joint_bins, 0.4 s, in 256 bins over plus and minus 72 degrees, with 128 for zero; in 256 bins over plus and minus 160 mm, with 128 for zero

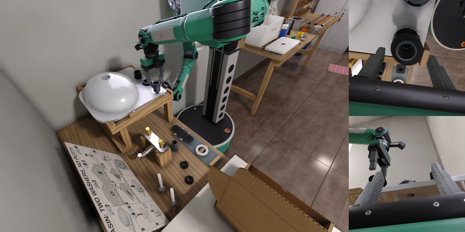R joints -17 -1 -22 79 1 92 -20, 358 -91 183, 43 2 90, 4 -100 1, 80. L joints 99 22 -109 109 94 -73 -5, 496 31 305, -1 0 -100, -100 0 1, 71. Torso joints 706. Base. Camera 879 667 751, -43 -56 -70, -76 65 -5

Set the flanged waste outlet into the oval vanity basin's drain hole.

128 128 128 128 128 128 128 185 126 128 127 128 126 129 128 107 128 128 128 128
